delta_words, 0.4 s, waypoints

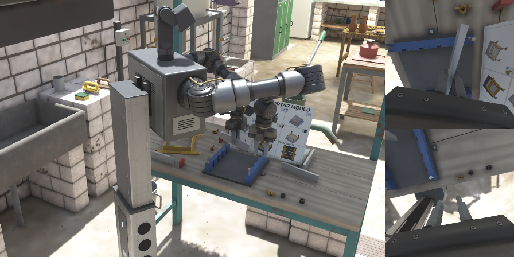R 304 861 1552, 0 100 0, 88 0 -47, 32. L 224 953 1843, -1 100 0, 74 1 68, 12. Base. Camera 1933, 0 43 90, 100 -1 0

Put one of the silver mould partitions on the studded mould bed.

R near 1 tipaway 0 L right 46 down 33 away 4 ccw 19 close 12 B500500500
